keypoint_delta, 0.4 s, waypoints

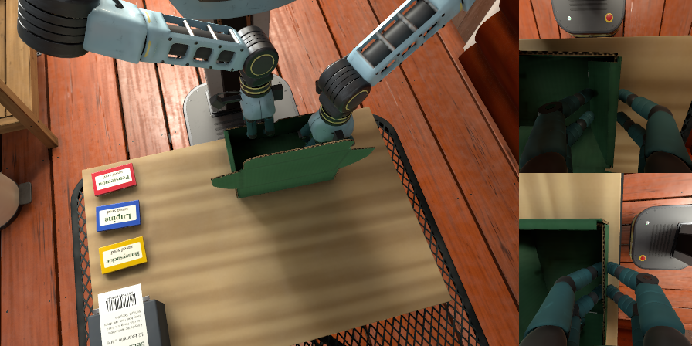R -1 768 439, 3 99 -12, -22 13 97, 0, tips 19 -5 130, 19 7 131, -19 6 130, -19 -6 130. L 143 775 401, -1 100 0, 98 1 22, 30, tips 18 23 131, 19 -24 132, -19 -24 132, -19 23 131. Base. Camera 1560, 0 92 40, 100 0 0

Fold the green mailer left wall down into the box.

R499500500501499500501499500t500524485i500462470m500464472r500536470 L492505499510496503519502505t500499500i500501499m500502499r500501500 B500500500
